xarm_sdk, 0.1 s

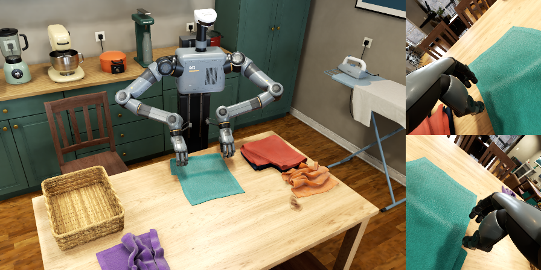R 503 -196 852, 4 -1 -100, 100 6 4, 42, tips 17 17 124, 26 76 125, 6 76 124, -15 76 121. L 480 43 855, 6 0 -100, -100 -5 -6, 42, tips 17 -17 124, 26 -76 125, 6 -76 125, -15 -76 121. Base. Camera 1930 -471 1915, -82 22 -53, 24 97 3
right.set_servo_cartesian([502.5, -196.2, 852.2, 177.5, 0.5, 93.7])
right.set_gripper_position(374)
right.move_thumb(16.8, 17.4, 123.6)
right.move_index(26.2, 76.1, 125.0)
right.move_middle(5.6, 76.2, 124.4)
right.move_ring(-15.2, 75.6, 120.7)
left.set_servo_cartesian([480.3, 43.4, 855.2, -176.8, -0.2, -86.9])
left.set_gripper_position(374)
left.move_thumb(16.6, -17.2, 123.5)
left.move_index(26.2, -75.7, 124.6)
left.move_middle(5.6, -76.3, 124.5)
left.move_ring(-15.2, -76.3, 121.1)
base.move(0.0, 0.0, 0.0)

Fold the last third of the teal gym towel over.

right.set_servo_cartesian([529.3, -192.9, 847.1, 178.0, 0.4, 94.2])
right.set_gripper_position(373)
right.move_thumb(17.0, 16.9, 123.5)
right.move_index(26.0, 76.0, 125.0)
right.move_middle(5.6, 77.1, 124.2)
right.move_ring(-14.8, 75.7, 120.7)
left.set_servo_cartesian([503.0, 47.2, 850.0, -177.3, -0.1, -85.9])
left.set_gripper_position(377)
left.move_thumb(16.5, -17.4, 123.5)
left.move_index(26.2, -75.7, 124.7)
left.move_middle(5.6, -76.6, 124.5)
left.move_ring(-14.8, -76.5, 121.1)
base.move(0.1, 0.0, 0.0)
